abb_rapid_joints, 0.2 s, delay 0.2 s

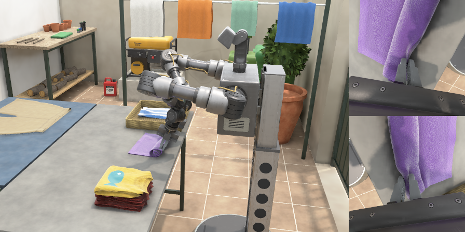R joints 101 4 -123 134 -69 -31 128, 410 -102 38, 36 5 -93, 93 -2 36, 11. L joints 102 -1 -122 127 -67 -27 127, 420 63 37, 36 -5 -93, -93 -2 -36, 5. Torso joints 688. Base. Camera 62 1799 923, 16 -92 -37, -98 -17 1
T_ROB_R: MoveAbsJ [101.5,3.8,-122.5,133.6,-69.0,-31.0,127.7], vmax, fine, tool0;
T_ROB_R: g_MoveTo 10.9;
T_ROB_L: MoveAbsJ [102.1,-1.2,-121.5,127.5,-67.2,-27.4,126.6], vmax, fine, tool0;
T_ROB_L: g_MoveTo 4.9;
Set_torso [687.8];
Set_base [0.0,0.0,0.0];

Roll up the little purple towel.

T_ROB_R: MoveAbsJ [102.3,11.6,-117.4,129.4,-63.4,-15.7,113.8], vmax, fine, tool0;
T_ROB_R: g_MoveTo 7.5;
T_ROB_L: MoveAbsJ [102.5,6.4,-116.8,123.7,-62.1,-12.8,113.8], vmax, fine, tool0;
T_ROB_L: g_MoveTo 4.3;
